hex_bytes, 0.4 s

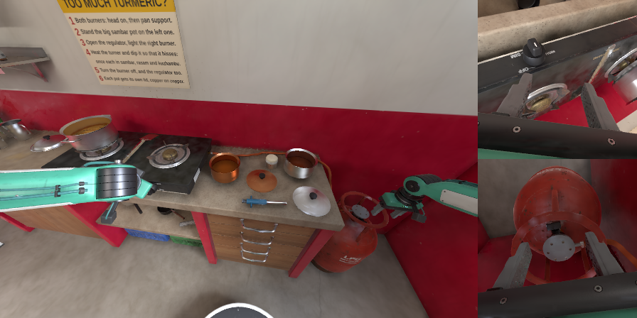R 626 623 373, 1 100 8, -99 -1 16, 67. L -353 415 365, -39 69 60, -81 -57 13, 61. Base. Head -1 40. Camera 1363, 0 64 76, 100 0 0

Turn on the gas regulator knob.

67072DB358017FE7DBADD7FE7FF805800800800710800800800800800
